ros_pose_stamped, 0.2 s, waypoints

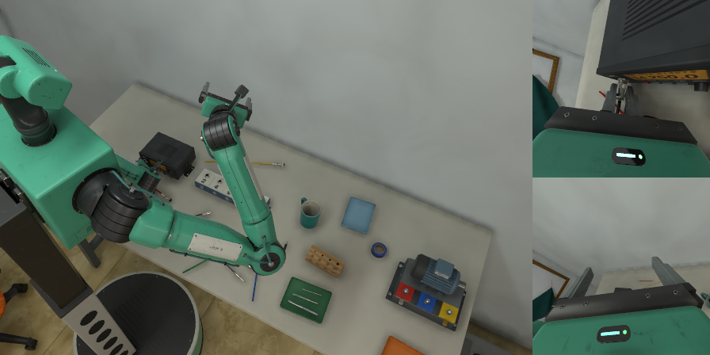R 495 -183 1518, 71 63 -31, 54 -77 -34, 110. L 416 303 847, 33 79 -51, 16 -58 -79, 17. Base. Camera -119 -868 2388, 45 39 -81, 68 -74 2
right_pose: {position: {x: 0.4951, y: -0.1826, z: 1.5176}, orientation: {x: -0.797, y: -0.146, z: -0.500, w: 0.307}}
right_gripper: {position: 0.1100}
left_pose: {position: {x: 0.4160, y: 0.3027, z: 0.8474}, orientation: {x: -0.870, y: 0.005, z: -0.190, w: 0.456}}
left_gripper: {position: 0.0169}
base: {forward: 0.0000, left: 0.0000, turn_left: 0.000}

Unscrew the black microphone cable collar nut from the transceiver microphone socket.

right_pose: {position: {x: 0.4949, y: -0.1823, z: 1.5178}, orientation: {x: -0.797, y: -0.147, z: -0.500, w: 0.306}}
left_pose: {position: {x: 0.4155, y: 0.3012, z: 0.8457}, orientation: {x: -0.926, y: -0.048, z: -0.227, w: 0.297}}
left_gripper: {position: 0.0098}
base: {forward: 0.0002, left: -0.0002, turn_left: 0.000}
